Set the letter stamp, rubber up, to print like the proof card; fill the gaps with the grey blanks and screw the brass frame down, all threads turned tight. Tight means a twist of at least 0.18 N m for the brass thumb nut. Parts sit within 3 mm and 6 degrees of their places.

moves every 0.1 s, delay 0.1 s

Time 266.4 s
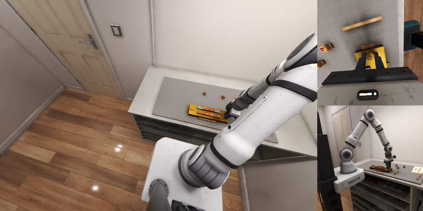C557 R619670335500600500453500412025e586531300

R500500500500517500500
R500500500500516500500
R500500500500515500500
R500500500500510500500
hold
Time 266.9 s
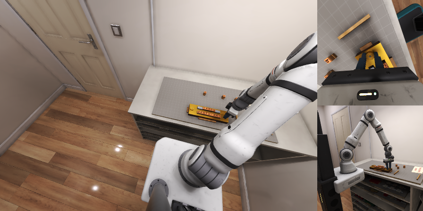C557 R619670335500600500432500427023e586531300

hold
R500500499500507500500
R500500499500514500500
R500500499500517500500
R500500499500517500500
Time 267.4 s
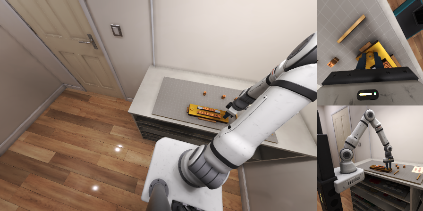C557 R619670335500600500421500438023e586531300

R500500500500517500500
R500500500500517500500
R500500500500500500500
hold
hold
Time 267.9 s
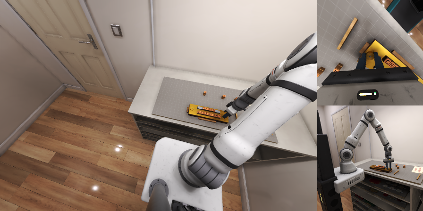C557 R619670335500600500414500449023e586531300

hold
hold
R500500500500499500513
hold
hold
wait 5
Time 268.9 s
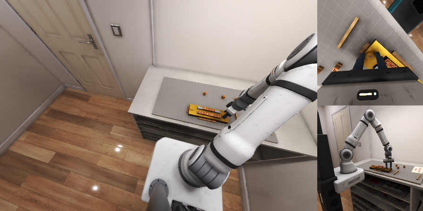C557 R619670335500600500414500448036e586531300

hold
R500497500
R500494500
R500486499
R499477499500500500524
R497467496
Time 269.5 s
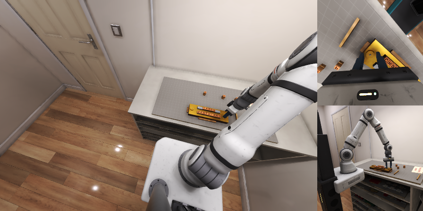C557 R619664334500600500415500448036e583528297

R493460492
R489457486
R485456481
R483459479
R484465481
